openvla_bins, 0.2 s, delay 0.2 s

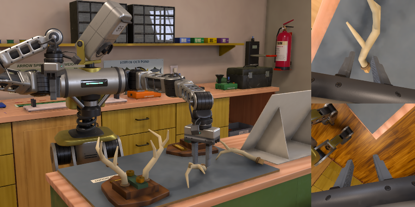R -365 -30 1253, -3 98 18, 4 18 -98, 44. L 156 196 1168, 2 98 19, -82 -10 57, 37. Base. Camera 456, 0 -99 -17

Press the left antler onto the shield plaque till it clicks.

128 128 128 128 128 128 102 128 132 129 128 128 128 86 128 128 128
